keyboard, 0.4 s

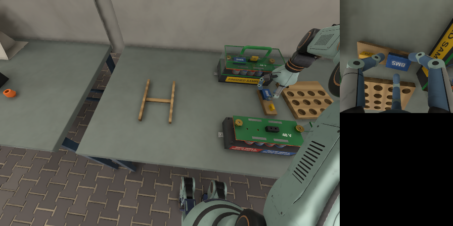R 483 518 423, 0 100 0, 31 0 95, 62, tips 0 -38 147, 34 20 146, -34 20 146. Base. Camera 1417, 0 86 51, 100 0 0

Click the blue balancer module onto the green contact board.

> a1 f12 s1 x15 thumb 0 7 0 index -4 -3 0 middle 4 -3 0
